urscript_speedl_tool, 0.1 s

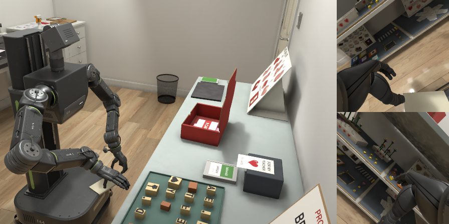R -187 892 1044, 27 96 -6, 94 -27 -20, 81, tips 12 -19 100, 18 97 100, 3 97 101, -11 98 98, -24 94 81. L -240 1062 1383, -30 95 -7, -94 -28 21, 47, tips 13 -7 105, 20 -67 105, 5 -66 105, -8 -33 55, -18 -33 50. Base. Camera 1430, 2 44 90, 100 -5 0

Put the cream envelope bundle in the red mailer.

speedl(in_tool([0.000, 0.000, 0.000, 0.00, 0.00, 0.00]), a=5) # right
rq_move(0) # right
set_thumb([0.000, 0.000, 0.000]) # right
set_index([0.000, 0.000, 0.000]) # right
set_middle([0.000, 0.000, 0.000]) # right
set_ring([0.000, 0.000, 0.000]) # right
set_little([0.000, 0.000, 0.000]) # right
speedl(in_tool([-0.050, -0.023, 0.015, -0.33, 0.24, -0.52]), a=5) # left
rq_move(123) # left
set_thumb([0.000, 0.000, 0.000]) # left
set_index([0.000, -0.012, 0.000]) # left
set_middle([0.000, -0.014, 0.000]) # left
set_ring([0.000, 0.000, 0.000]) # left
set_little([0.000, 0.000, 0.000]) # left
set_base([0.000, 0.000, 0.00])
